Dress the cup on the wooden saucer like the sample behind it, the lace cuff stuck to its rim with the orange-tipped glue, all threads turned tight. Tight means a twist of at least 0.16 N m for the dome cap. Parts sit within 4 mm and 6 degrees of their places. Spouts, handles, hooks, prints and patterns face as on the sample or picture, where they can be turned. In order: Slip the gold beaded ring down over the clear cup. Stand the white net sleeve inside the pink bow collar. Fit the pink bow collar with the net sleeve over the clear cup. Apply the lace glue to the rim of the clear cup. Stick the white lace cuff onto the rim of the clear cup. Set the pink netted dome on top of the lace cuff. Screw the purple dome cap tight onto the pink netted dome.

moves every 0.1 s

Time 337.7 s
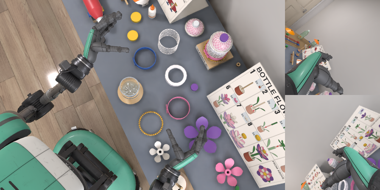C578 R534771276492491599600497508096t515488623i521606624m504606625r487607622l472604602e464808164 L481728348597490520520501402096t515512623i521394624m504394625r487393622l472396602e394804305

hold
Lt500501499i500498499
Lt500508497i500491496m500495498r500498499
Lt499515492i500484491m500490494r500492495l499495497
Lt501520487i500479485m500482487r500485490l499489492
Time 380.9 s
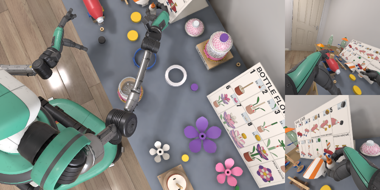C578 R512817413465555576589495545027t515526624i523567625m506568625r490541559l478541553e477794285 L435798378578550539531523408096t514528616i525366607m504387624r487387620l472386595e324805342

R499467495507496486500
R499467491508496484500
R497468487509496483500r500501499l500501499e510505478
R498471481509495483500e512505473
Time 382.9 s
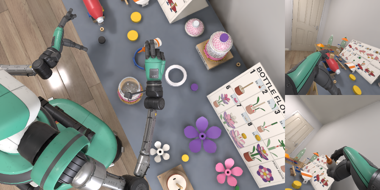C578 R505792358499538593499407538027t515526624i523567625m506568625r489543556l478542551e486791224 L435798378578550539531523408096t514528616i525366607m504387624r487387620l472386595e324805342

R497499475502498480500
R498499474502499481500
R498499474501499481500
R497499474501498481500
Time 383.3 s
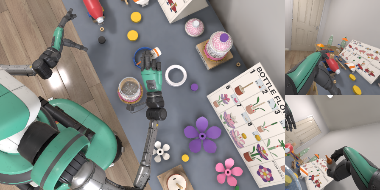C578 R503792348508535593472411536027t515526624i523567625m506568625r489543556l478542551e485786215 L435798378578550539531523408096t514528616i525366607m504387624r487387620l472386595e324805342

R497499475501498480500
R497500475502499480500
R498501475502499481500
R498501476501498481500
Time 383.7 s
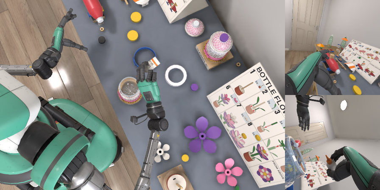C578 R502791337515530594447422533027t515526624i523567625m506568625r489543556l478542551e483780206 L435798378578550539531523408096t514528616i525366607m504387624r487387620l472386595e324805342

R498502479501498481500
R498502483501498481500
R498503486502499480500
R498503489502499480500
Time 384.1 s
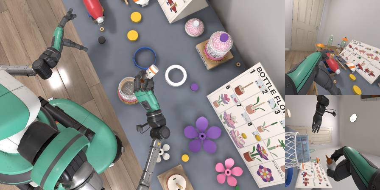C578 R501792330520524595426440531027t515526624i523567625m506568625r489543556l478542551e481776201 L435798378578550539531524408096t514528616i525366607m504387624r487387620l472386595e324805342

R499504491501498481500
R499504493501498484500
R500505495501499487500
R500504497501500491500t499512497i500494498
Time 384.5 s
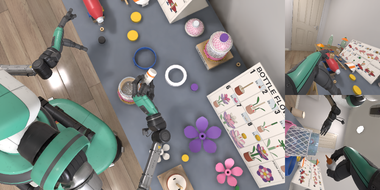C578 R501794327523517596413459528027t515526624i523567625m506568625r489543556l478542551e479775199 L435798378578550539531524408096t514528616i525366607m504387624r487387620l472386595e324805342

R500502499500500496500
hold
hold
R498503501
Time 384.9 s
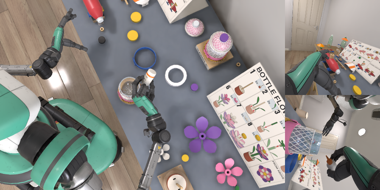C578 R501795326524516596412462528027t515525624i524566625m506568625r489543556l478542551e479775199 L435798378578550539531524408096t514528616i525366607m504387624r487387620l472386595e324805342

R497506502
R496509502
R496510502
R498509501
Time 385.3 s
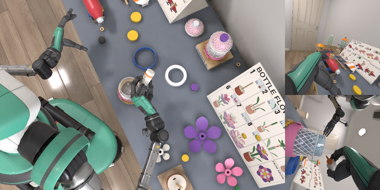C578 R499798327524516596412462528027t515525624i524566625m506568625r489543556l478542551e479777200 L435798378578550539531524408096t514528616i525366607m504387624r487387620l472386595e324805342

R499507501t501513497
R500505501
R501503503
R502502505
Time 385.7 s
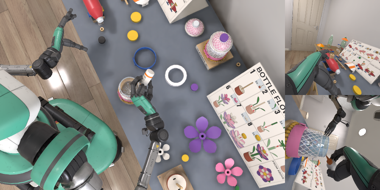C578 R499801328524516596412462528026t515525624i524566625m506568625r489543556l478542551e479778201 L435798378578550539531524408096t514528616i525366607m504387624r487387620l472386595e324805342

R502501507t501511498i499496499m500494498
R501500508t501508499i499497500m500495499
R501499509
R500500509t500509498
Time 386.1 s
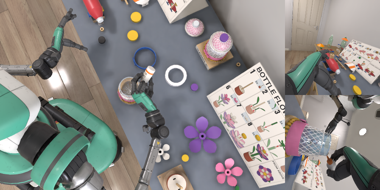C578 R500801331524516596412462528027t516525624i523567625m506568625r489543556l478542551e481779204 L435798378578550539531524408096t514528616i525366607m504387624r487387620l472386595e324805342

R500500509i500496499
R499500509
R498499509
R497499508
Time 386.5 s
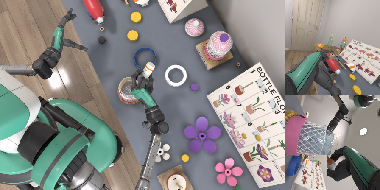C578 R500801335524516596412462528027t516525624i523567625m506568626r489543556l478542551e482781206 L435798378578550539531524408096t514528616i525366607m504387624r487387620l472386595e324805342

R495500508
R495500507
R495499507
R495497506
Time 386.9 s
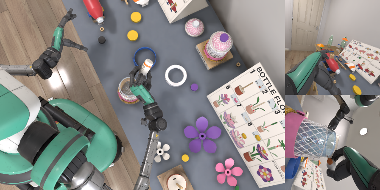C578 R498801338524516596412462528027t516525624i523567625m506568626r489543556l478542551e483782208 L435798378578550539531524408096t514528616i525366607m504387624r487387620l472386595e324805342

R495494505
R497490503
R499487501500499500500
R499487500
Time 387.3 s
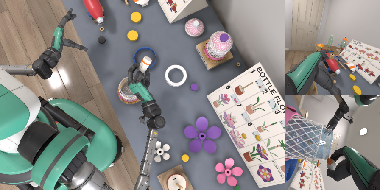C578 R497797339523516596412462528027t516525624i523567625m506568626r489543556l478542551e484781208 L435798378578550539531523408096t514528616i525366607m504387624r487387620l472386595e324805342

R500490500
R500494500
R500497500
Rt499510498
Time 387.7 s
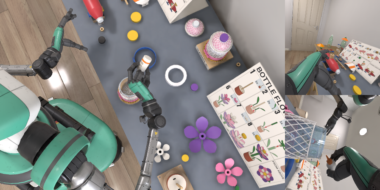C578 R497795340523516596412462528027t516525624i523567625m506568626r489543556l478542551e485779208 L435798378578550539531524408096t514528616i525366607m504387624r487387620l472386595e324805342

Rt499512497i499495498m500494497
R500499500500500501500t500513496i499494498m500493497
R500495500500501504500t500513497
R500490501500501508500
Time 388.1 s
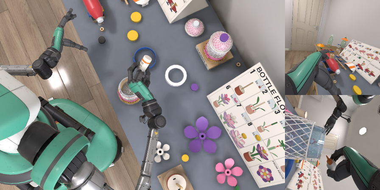C578 R497794340523517596413460528027t515525624i523566625m507568625r489543556l478542551e485779208 L435798378578550539531524408096t514528616i525366607m504387624r487387620l472386595e324805342

R501485503499501513500
R502482505499501516500
R502482509499501518500
R502483512499501519500
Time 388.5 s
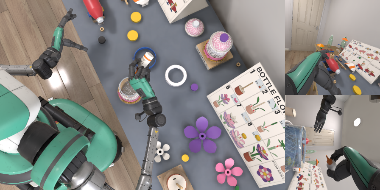C578 R497787342520523595424442530027t515525624i523566625m507568625r489543556l478542551e486779209 L435798378578550539531524408096t514528616i525366607m504387624r487387620l472386595e324805342

R503487516498502520500
R504491518498502520500
R504495520499501519500
R504497521499501519500
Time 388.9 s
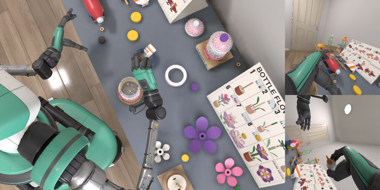C578 R499784349515530594444424533027t515525624i523566625m507568625r489543556l478542551e489781215 L435798378578550539531524408096t514528616i525366607m504387624r487387620l472386595e324805342

R504500521499502519500
R504502520498502519500
R503504520498501519500
R504505520499501519500
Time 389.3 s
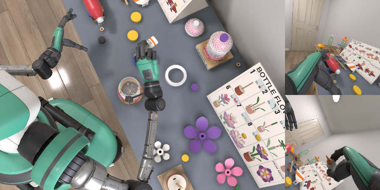C578 R501785358508535593468412535027t515525624i523566625m507568625r489543556l478542551e490786223 L435798378578550539531524408096t514528616i525366607m504387624r487387620l472386595e324805342

R504506520499502519500
R504506520498502519500
R504506520498502519500
R504506519499502519500
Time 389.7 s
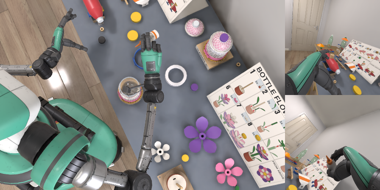C578 R502787366500537593495407537027t515525624i523566625m507568625r489543556l478542551e488792231 L435798378578550539531524408096t514528616i525366607m504387624r487387620l472386595e324805342

R504506519499502519500t501513497
R504506520498502519500
R504507522497502518500
R504508524496503518500
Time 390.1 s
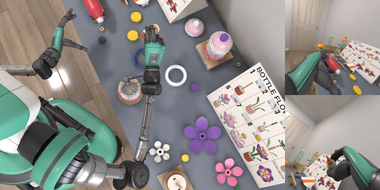C578 R504790375492538592521410539027t515525624i523566625m507568625r489543556l478542551e487796239 L435798378578550539531524408096t514528616i525366607m504387624r487387620l472386595e324805342

R504509527495503518500
R505509529493504517500
R505509531492505517500
R505510531491505517500
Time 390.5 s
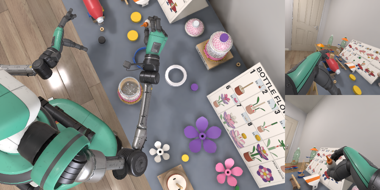C578 R506794387486543589545423544027t515525624i523566625m507568625r489543556l478542551e485798251 L435798378578550539531524408096t514528616i525366607m504387624r487387620l472386595e324805342

R505511531491505516500
R506511531491505516500
R506513531492505516500
R506515529492505516500
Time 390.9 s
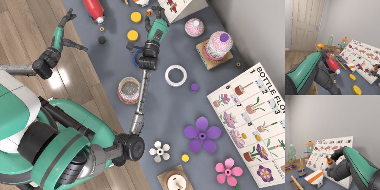C578 R509799398481548585563439548027t515525624i523566625m507568625r489543556l478542551e483798265 L435798378578550539531524408096t514528616i525366607m504387624r487387620l472386595e324805342

R505517526491505517500
R504517523491505517500
R503518519491505516500
R503519514491505516500
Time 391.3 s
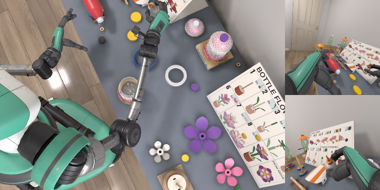C578 R511807409473553581580466549027t515525624i523566625m507568625r489543556l478542551e479796277 L435798378578550539531524408096t514528616i525366607m504387624r487387620l472386595e324805342

R503519510492505517500e498493517
R502520507492504516500e499492515
R502520504492504514500e497494513
R501520502493503512500
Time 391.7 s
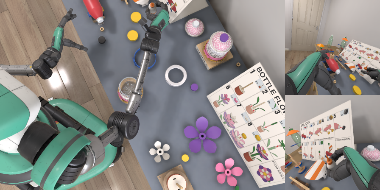C578 R512816413466554577588491546027t515525624i523566625m507568625r489543556l478542551e478793284 L435798378578550539531524408096t514528616i525366607m504387624r487387620l472386595e324805342

R501519501496503508500
R500515501498502504500
R500510500
R500506499
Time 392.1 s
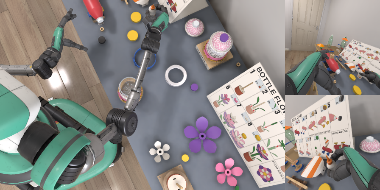C578 R512823413463555575590500544027t515525624i523566625m507568625r489543556l478542551e477793286 L435798378578550539531523408096t514528616i525366607m504387624r487387620l472386595e324805342

hold
hold
R500500500
hold
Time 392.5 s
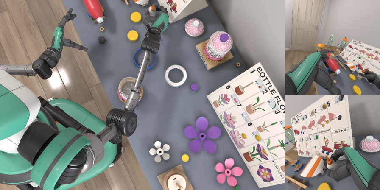C578 R512823413463555575590500544027t515525624i523566625m507568625r489543556l478542551e477793286 L435798378578550539531524408096t514528616i525366607m504387624r487387620l472386595e324805342

Rt501510498i500496499m500495499
Rt500503500i500499500m500498500
Rt500499500i500501500m500501500
Rt500499500i500501500m500501500
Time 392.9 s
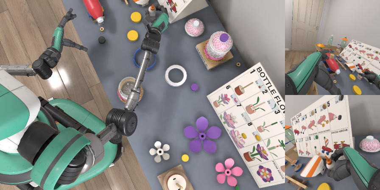C578 R512823413463555575590500544029t515524625i524567625m507569625r489543556l478542551e477793286 L435798378578550539531524408096t514528616i525366607m504387624r487387620l472386595e324805342

Rt500499500i500502500m500502500
Rt500498500i500502500m500502500
Rt500495500i500506500m500506500r500499501l500499501
Rt500490500i500511500m500511500r501497503
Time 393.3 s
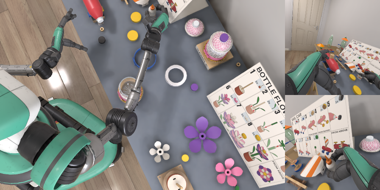C578 R512823413463555575590500544035t515521625i524570625m507572625r490542556l478542551e477793286 L435798378578550539531524408096t514528616i525366607m504387624r487387620l472386595e324805342

Ri500510500r500498506l501499503
Rl501498506
Ri500503500r500500503l500499504
Rr500500502l500500503
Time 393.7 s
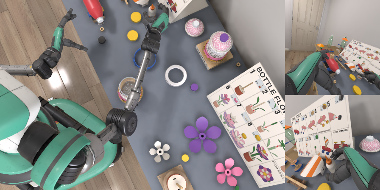C578 R512823413463555575590500544053t515513625i524580625m507581625r490540562l478540557e477793286 L435798378578550539531523408096t514528616i525366607m504387624r487387620l472386595e324805342

Rr500500502
R502498496r500500502l501500502
R504496492r500500502
R507494487r500500502
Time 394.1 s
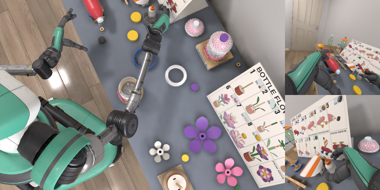C578 R513822411464555575590500544054t515512625i524581625m507581625r490540565l479540559e477793285 L435798378578550539531523408096t514528616i525366607m504387624r487387620l472386595e324805342

R509491484l500499501
R509485483
R509479483
R509474484
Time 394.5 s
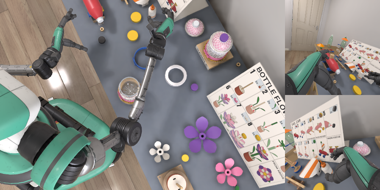C578 R516816403464555575590500544054t515512625i524581625m507581625r490540566l478539560e481795278 L435798378578550539531523408096t514528616i525366607m504387624r487387620l472386595e324805342

R508472486
R505475490
R504481493
R502489496
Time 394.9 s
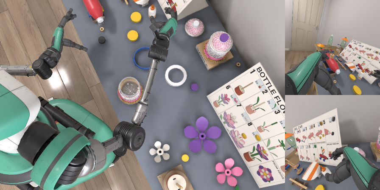C578 R518806399464555575590500544054t515512625i524581625m507581625r490540566l478539560e484794273 L435798378578550539531524408096t514528616i525366607m504387624r487387620l472386595e324805342

hold
hold
hold
Rt500498500i500503500
Rt499487500i500516498m499509499r500500506l501500501
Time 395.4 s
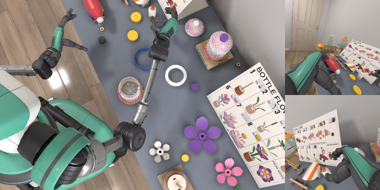C578 R519806399464555575590500544057t515511625i524583625m507582625r490540566l478539560e484794273 L435798378578550539531524408096t514528616i525366607m504387624r487387620l472386595e324805342

Rt499471496i499532492m499522497r499508527l501499514
Rt499461487i498535488m498539488r496545547l497521540
Rt499467483i497529485m498536485r497578534l490560539
Ri498518489m498522489r499577508l490582507
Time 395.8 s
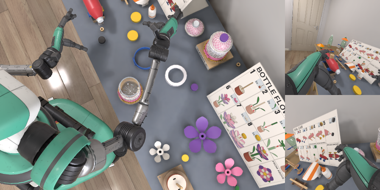C578 R518806399463555575590500544096t514468611i521624611m504623613r487600616l472580606e484794273 L435798378578550539531523408096t514528616i525366607m504387624r487387620l472386595e324805342

Rt501492492m499511493r500541493
Rr501517492l499528481
Rr500508495l501509491
R501500496501499499500t500505505i500494505m500494506r500497504l503493507
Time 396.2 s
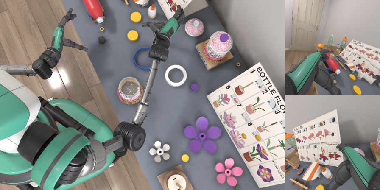C578 R518806399463555575590500544096t515464607i521630607m504630609r488629605l470624585e484794273 L435798378578550539531523408096t514528616i525366607m504387624r487387620l472386595e324805342

R504502488503498496500t500511509i500488510m500488510r500489509l503489511
R507504478505496492500t500511509i500487510m500488510r500488509l502490510
R510505469508495489500t500509507i500487509m500487509r500488508l500490508e514500462
R512506464509494487500t500506503i500487508m500487507r500489507e518494456
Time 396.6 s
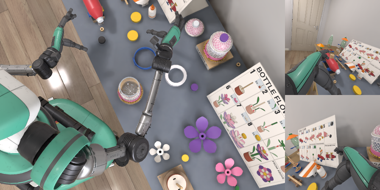C578 R521807391465554577587487548096t515476617i521616619m504616620r488616616l472611598e487795263 L435798378578550539531523408096t514528616i525366607m504387624r487387620l472386595e324805342

R512507462510492486500t500504502i500494503m500494503r500494504l500496503e523485455
R510505468509493488500t500504502i500494503m500495503r500496503l500497502e526475462
R508504477506495492500t500506503r500497501e526470474
R503501486504496494500t500505503m500499500e529461486
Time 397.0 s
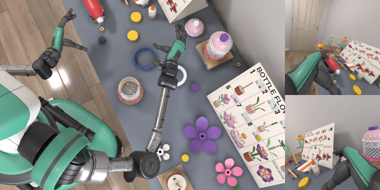C578 R525810378467550580577466554096t515484621i521606624m504607625r488607621l472605602e496787247 L435798378578550539531524408096t514528616i525366607m504387624r487387620l472386595e324805342

R505503486503497495500t500508502i500494502m500496501e529454491
R508503483503498496500t500501500i501500500m500499500e522460493
R507504479502496496500t500504501i500499500m500499500
R508505473500492496500t500500501i500503499m500501500
